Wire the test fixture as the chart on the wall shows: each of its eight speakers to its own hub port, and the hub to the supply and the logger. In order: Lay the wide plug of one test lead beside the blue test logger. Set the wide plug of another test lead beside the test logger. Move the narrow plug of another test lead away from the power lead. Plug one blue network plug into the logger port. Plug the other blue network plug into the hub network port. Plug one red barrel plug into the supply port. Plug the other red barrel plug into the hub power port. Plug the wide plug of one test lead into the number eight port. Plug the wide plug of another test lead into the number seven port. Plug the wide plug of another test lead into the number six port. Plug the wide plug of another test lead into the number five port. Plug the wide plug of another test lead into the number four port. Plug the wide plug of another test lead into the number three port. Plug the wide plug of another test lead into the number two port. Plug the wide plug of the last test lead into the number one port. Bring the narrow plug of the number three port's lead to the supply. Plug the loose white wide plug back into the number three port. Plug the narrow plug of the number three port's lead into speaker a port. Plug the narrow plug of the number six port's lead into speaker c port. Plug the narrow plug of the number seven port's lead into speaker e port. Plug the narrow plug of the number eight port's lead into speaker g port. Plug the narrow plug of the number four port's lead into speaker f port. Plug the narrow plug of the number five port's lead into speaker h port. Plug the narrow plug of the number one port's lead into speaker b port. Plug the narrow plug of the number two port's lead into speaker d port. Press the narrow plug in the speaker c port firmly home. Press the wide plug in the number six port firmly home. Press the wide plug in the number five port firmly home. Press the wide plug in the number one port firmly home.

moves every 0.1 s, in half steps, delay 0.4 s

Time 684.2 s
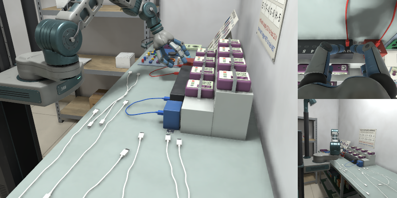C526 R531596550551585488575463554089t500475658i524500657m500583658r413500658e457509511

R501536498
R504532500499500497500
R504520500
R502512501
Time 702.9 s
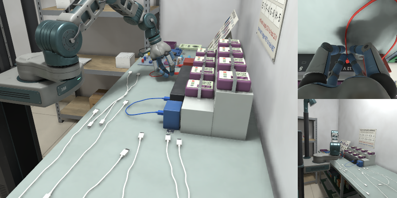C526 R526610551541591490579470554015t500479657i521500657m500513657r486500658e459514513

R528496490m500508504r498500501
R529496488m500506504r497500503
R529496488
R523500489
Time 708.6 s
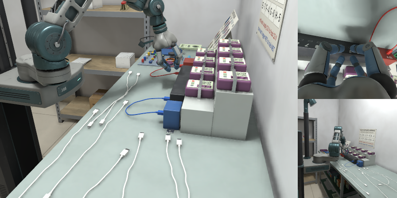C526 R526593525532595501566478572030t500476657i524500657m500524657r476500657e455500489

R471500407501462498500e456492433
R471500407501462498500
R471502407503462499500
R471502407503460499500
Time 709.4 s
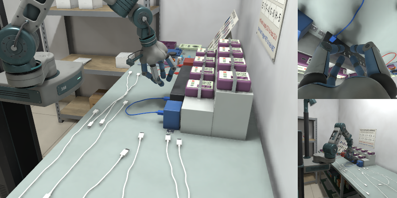C526 R512593484529593522511474596030t500476657i524500657m500524657r476500657e435492455

R471502407501460498500
R473500408503462499500
R472502409503462499500
R473506408503462499500
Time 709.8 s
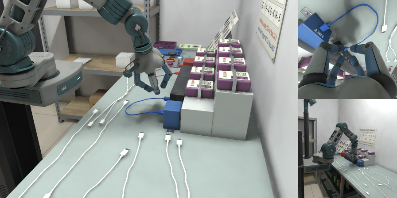C526 R506593464523592531482473595030t500476657i524500657m500524657r476500657e432493443

R472512409503464499500e509534444
R474524415502468501500e509542446
R477534423502472501500
R483534442502480501500
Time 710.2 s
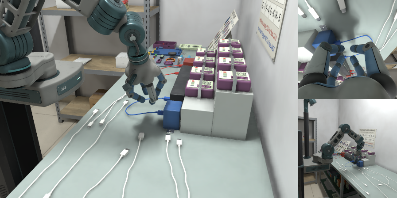C526 R499593445514591538456472585030t500476657i524500657m500524657r476500657e432497432

R491526461502488501500
R496514482500494500500
hold
R499500502
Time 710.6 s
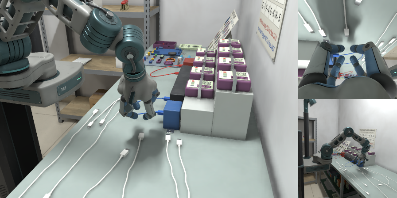C526 R495599430507591541441470575030t500476657i524500657m500524657r476500657e434504423

hold
hold
R500500500
R500504500
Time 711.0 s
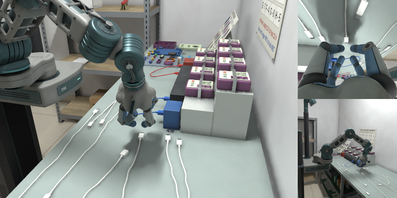C526 R494601426505591542437470572030t500476657i524500657m500524657r476500657e435507420

R502510501499500497500
R504518500498500495500
R504528500499500493500
R504534500499502493500
R504534502499502493500
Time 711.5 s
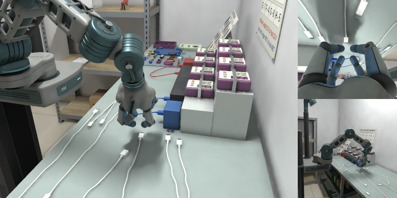C526 R494602426505591542437470572030t500476657i524500657m500524657r476500657e435507420

R501530503
R500522500
R502514501
R502508501
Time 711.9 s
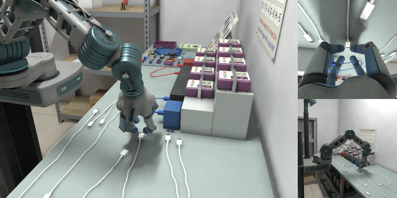C526 R495609426510591541436474573030t500476657i524500657m500524657r475500657e436509419

hold
hold
hold
Rt500504500i496500500m500495500r504500500
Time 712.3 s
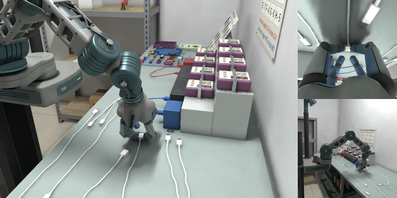C526 R495612427511590541436474573030t500476657i524500657m500524657r476500657e436511419

hold
Rt500504500i496500500m500495500r504500500
Rt500504500i495500500m500495500r504500500
Rt500504500m500495500r504500500
Rt500504500i495500500m500495500r504500500
Rt500505500i495500500m500495500r504500500
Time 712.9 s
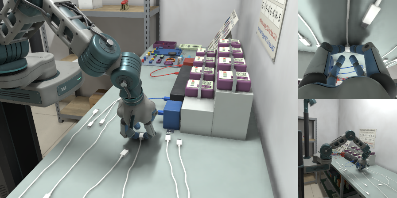C526 R495613426511591541436475573022t500479657i521500657m500520657r479500657e436511419

Rt500499500i495500500m500495500r504500500
Rt500499500i499500500m500495500r504500500
R500502500i500500499m500495500r505500500
Rm500495500r505500500
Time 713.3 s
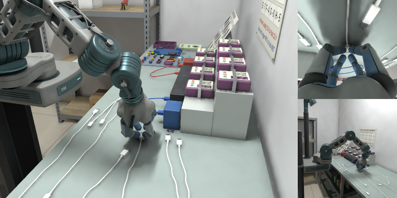C526 R495612426511591541436475573013t500483658i517500657m500515658r483500657e436511419

Rr505500500
Rm500496499r506500499
Rt500502499i498500499m500495497r504500498
Rt500505498i494500497m500491495r508500495
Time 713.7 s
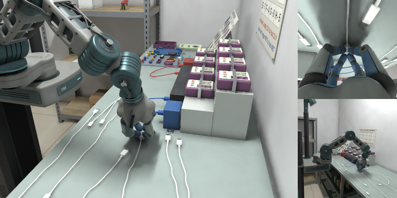C526 R495612426511591541436475573009t500482658i516500658m500510658r487500658e436511419

Rt500508496i489500495m500486492r513500492
Rt500506497i491500496m500489494r510500494
Rt500504498i494500498m500493496r507500497
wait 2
R500498500t500506497i493500496m500491495r509500495
R500494500i491500495m500489494r510500494
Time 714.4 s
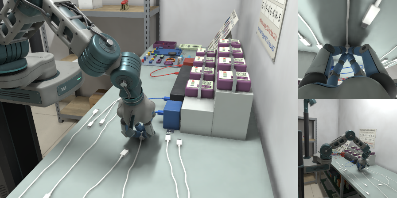C526 R495612426511591541436475573006t500483658i516500657m500508658r489500658e436511419

R500482500t500504498i495500497m500493496r507500496
R500470500
R499450502500504500500
R499434502497510501500
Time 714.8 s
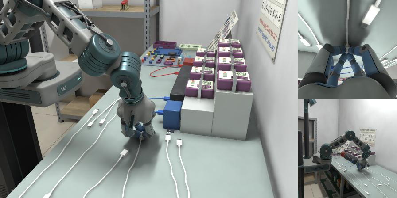C526 R495612426511591541436475573007t500483657i516500657m500508658r489500658e436511419

R495426502497518501500
R492428507496526503500t500504498i493500497m500492496
R489446517496532503500t500505498i492500497m500491496r509500496
R494468529495534504500t500506498i491500496m500489495r510500495
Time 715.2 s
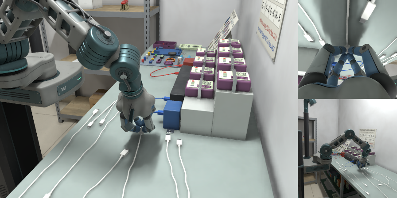C526 R495604426512591540438475574007t500483657i516500657m500508658r488500658e433505421

R505484539495536504500t500507497i490500495m500488494r511500494
R517492545495538504500t500508496i489500494m500487492r513500493
R522496549495538504500i487500494m500486492r514500493
R523496552495538506500
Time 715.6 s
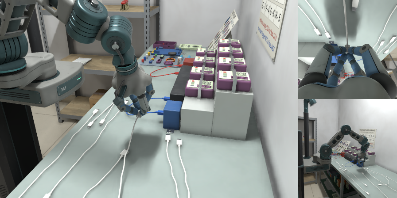C526 R493591429518592534455477586006t500483657i516500657m500508658r489500658e424496428

R524496550495538506500t500508496
R524496550495536504500i487500493
R524494550495536504500
R524494550496538507500
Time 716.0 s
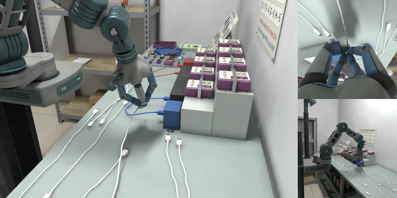C526 R496589437523594527478478595005t500483657i516500658m500507658r489500658e422492434

R525496551496538507500
R525498553497538505500e516506531
R524496550497538505500e522506532
R522494549499538506500e527502530
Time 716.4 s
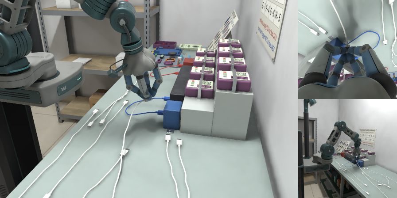C526 R501589447525595517506481598005t500484657i516500658m500508658r489500658e424490442

R525496551499538506500e532504530
R525496551499538506500
R524494550499538506500
R524496550501538507500
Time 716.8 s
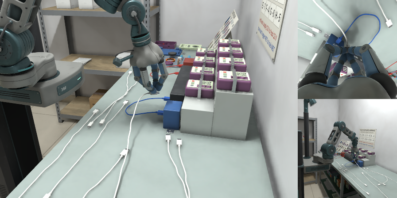C526 R506588458524597508534484593005t500484657i516500658m500508658r489500658e428490449

R525498556501538507500
R528498559501536507500
R533504559502534505500
R535510554503528504500
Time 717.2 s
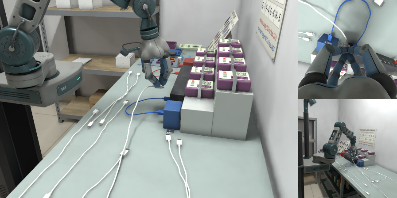C526 R512587468520598501559487579005t500484657i516500658m500508658r489500658e435491455

R534520535501518503500
R531528518499510502500
R525528504t500507497i489500494m500488493r512500493
R516524499t500504498i492500496m500492496r508500496
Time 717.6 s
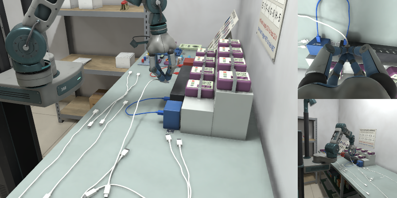C526 R518587482515599497581490558005t500484657i517500658m500508658r489500658e447494465

R506518496501500498500t500503499i494500497m500493497r507500497
R503512499
R500508500m500493496
R500506500
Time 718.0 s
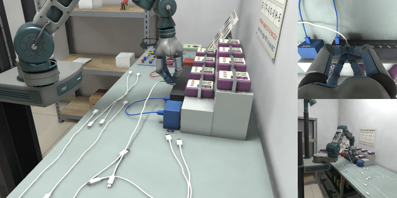C526 R524592485513599496585491552005t500484657i517500658m500508658r489500658e453498468

R498504499t500504498i493500497m500492496r508500496
Rt500505498i492500496m500491495r509500495
Rt500506497i491500495m500490494r510500494
Ri489500495m500488494r512500494
